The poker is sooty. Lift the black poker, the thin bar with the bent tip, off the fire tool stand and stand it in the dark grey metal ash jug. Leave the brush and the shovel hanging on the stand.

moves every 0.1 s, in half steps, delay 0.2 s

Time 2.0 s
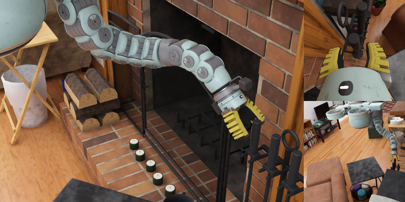C533 R561662466554567450432500427053e498631517

R500502500
R500502500500500500494
R503504496
R508508489500500500485
R511510486
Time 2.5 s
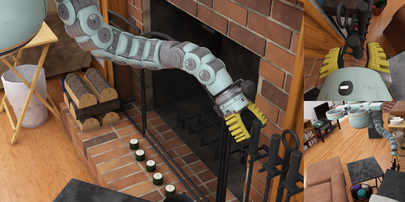C533 R561663465554567450432500426053e499632515

R508510487502498502500
R505504493
hold
hold
R500500500500500498460
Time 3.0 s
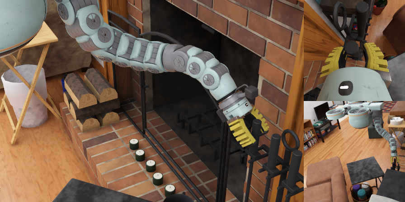C533 R563664462554568451433500426040e500632511

hold
hold
hold
hold
hold
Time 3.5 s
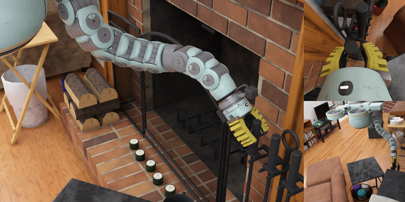C533 R563665462554568451433500426025e500632511

hold
hold
hold
hold
R485486491
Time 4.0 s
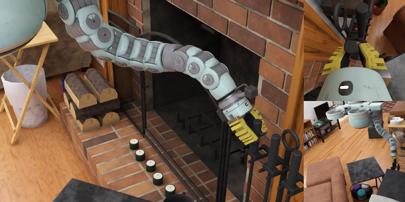C533 R563664462554568451433500426017e500632511

R471470483
R460454475
R457448478
R456442496
R455438512496502501500
